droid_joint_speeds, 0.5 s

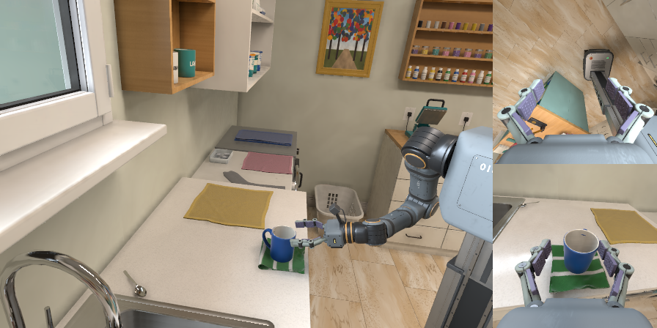R joints -41 6 137 -64 -62 69, 351 -400 116, 57 -78 -27, -79 -60 8, 84. L joints 4 146 110 145 -77 11, 400 340 385, 0 0 -100, 0 -100 0, 106. Torso joints 802. Camera 1002 174 690, -56 -74 -38, -81 59 6

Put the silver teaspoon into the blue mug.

[0.62, 0.51, -0.25, 0.60, -0.26, -0.82, 0.53, 0.02, -0.03, 0.01, -0.03, -0.01, 0.01, 0.00, 0.000]
